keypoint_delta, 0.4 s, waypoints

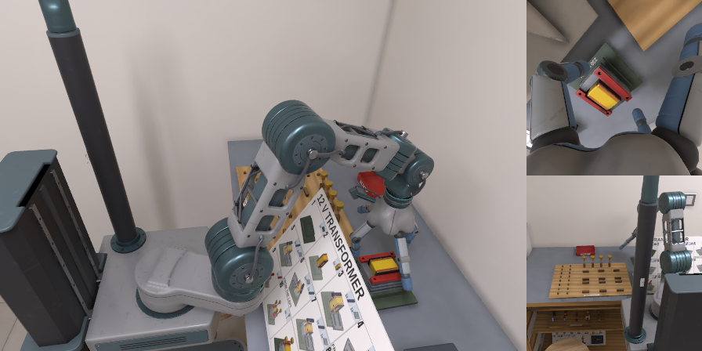R 308 659 585, 0 100 1, 98 0 20, 110, tips 0 -65 157, 124 0 138, 0 65 157, -124 0 138. Base. Camera 764, 1 60 80, 100 -2 0

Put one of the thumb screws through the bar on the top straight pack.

R500484500504501501495501499t500499500i499500501m500500500r500500501 B500500500
